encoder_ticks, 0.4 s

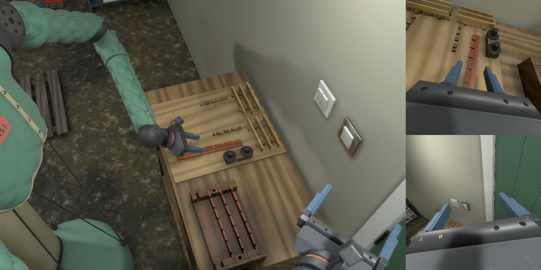R joints 45 32 -3 104 -100 66 -25, 878 -306 692, 65 75 -12, 76 -65 7, 110. L joints 22 52 -69 120 -20 -75 -86, 612 258 68, 81 19 -56, 24 -97 1, 50. Torso joints 890. Camera 612 -566 1285, 1 58 -81, 100 -2 0
2555,2416,2009,3226,914,2795,1764,110,2295,2643,1262,3418,1825,1198,1066,50,890

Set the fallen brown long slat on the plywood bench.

2554,2416,2009,3227,914,2795,1764,110,2285,2632,1257,3389,1808,1214,1081,50,890
